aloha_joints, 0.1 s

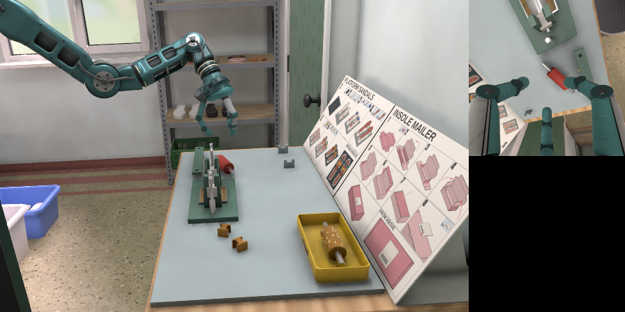R joints -23 39 72 -43 -91 -109, 615 134 1058, 15 -1 -99, -57 81 -9, 67, tips 0 -42 153, 36 21 153, -36 21 153. Torso joints 828. Base. Camera 656 -984 1413, -1 93 -37, 100 0 -4
[-0.399, 0.681, 1.251, -0.743, -1.593, -1.899, 0.45, 0.000, -0.042, 0.153, 0.036, 0.021, 0.153, -0.036, 0.021, 0.153, 0.828, 0.000, 0.000, 0.000]

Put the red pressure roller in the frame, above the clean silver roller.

[-0.416, 0.675, 1.161, -0.684, -1.426, -1.925, 0.45, 0.000, -0.042, 0.153, 0.036, 0.021, 0.153, -0.036, 0.021, 0.153, 0.828, 0.000, 0.000, 0.000]
